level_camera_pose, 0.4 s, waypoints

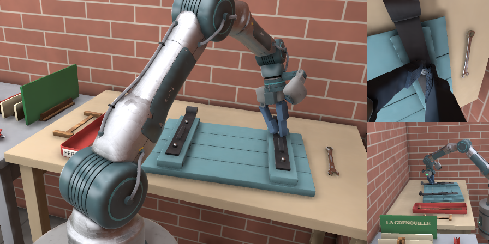R 328 461 985, 23 95 -22, 69 -32 -65, 13. Base. Camera 518, 2 41 91, 100 -4 0
R582615496523595478569468435013 B500500500

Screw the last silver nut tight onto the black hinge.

R582616496522595477566468432011
